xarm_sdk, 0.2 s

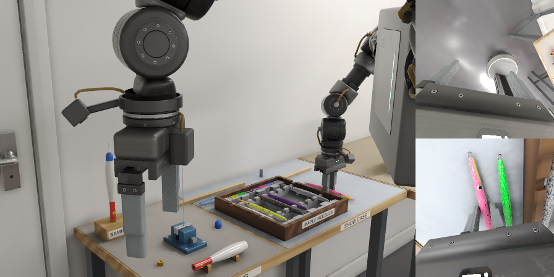R 189 -603 14, 0 0 -100, 61 79 0, 23. L 436 410 337, 0 0 -100, 0 -100 0, 110. Camera 266 880 571, 21 -94 -26, -98 -22 0
right.set_servo_cartesian([188.5, -602.5, 13.6, -179.8, 0.2, 142.2])
right.set_gripper_position(179)
left.set_servo_cartesian([436.2, 409.9, 337.4, -180.0, 0.0, 0.0])
left.set_gripper_position(850)

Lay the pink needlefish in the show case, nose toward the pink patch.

right.set_servo_cartesian([188.8, -602.7, 13.6, -180.1, 0.1, 142.2])
right.set_gripper_position(1)
left.set_servo_cartesian([436.0, 410.4, 337.2, -180.0, 0.0, 0.1])
